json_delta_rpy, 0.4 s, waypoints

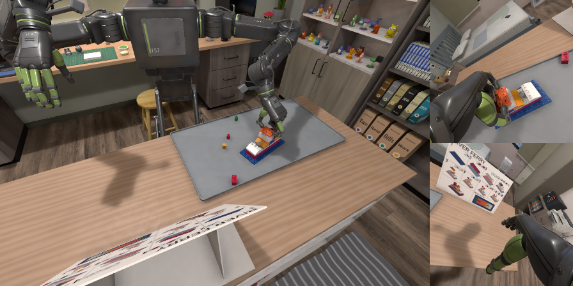R 485 -261 1115, 0 0 -100, 100 0 0, 96, tips 15 -12 123, 21 106 124, 4 106 125, -13 107 122, -28 104 102. L 495 350 892, 2 -5 -100, -87 -50 0, 26, tips 17 -19 107, 17 -76 107, 6 -45 63, -11 -42 56, -22 -42 51. Base. Camera 1009 51 1390, -69 13 -71, 17 99 1

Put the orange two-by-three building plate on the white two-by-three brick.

{"right": {"position": {"x": -0.1, "y": -0.3, "z": 0.1}, "rotation": {"roll": 0.0, "pitch": -0.1, "yaw": 0.0}}, "left": {"position": {"x": -0.1, "y": -1.4, "z": -2.0}, "rotation": {"roll": -5.5, "pitch": -3.2, "yaw": -0.3}, "grip": 0.11, "thumb": {"thumb_x": 0.8, "thumb_y": -11.3, "thumb_z": -3.5}, "index": {"index_x": 0.7, "index_y": 10.7, "index_z": -3.9}, "middle": {"middle_x": 0.0, "middle_y": 0.0, "middle_z": -0.1}, "ring": {"ring_x": -0.2, "ring_y": -0.2, "ring_z": -0.2}, "little": {"little_x": 0.4, "little_y": 0.0, "little_z": -0.1}}}
